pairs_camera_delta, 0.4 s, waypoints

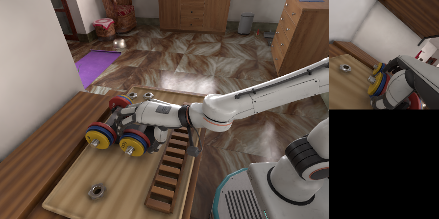R -92 99 641, -44 58 69, -84 -53 -9, 107, tips 30 8 177, 31 126 179, 6 146 178, -18 148 173, -40 147 146. Base. Camera 596, -4 -76 -65

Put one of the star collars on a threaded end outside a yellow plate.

position x=+10 y=-121 z=+3 rotation rx=-8.1 ry=+15.9 rz=-19.4 grip=+1 thumb thumb_x=+0 thumb_y=+0 thumb_z=+0 index index_x=-1 index_y=+2 index_z=-1 middle middle_x=+0 middle_y=+0 middle_z=+0 ring ring_x=+0 ring_y=+0 ring_z=+0 little little_x=+0 little_y=+0 little_z=+0 | base forward=+0 left=+0 turn_left=+0.0
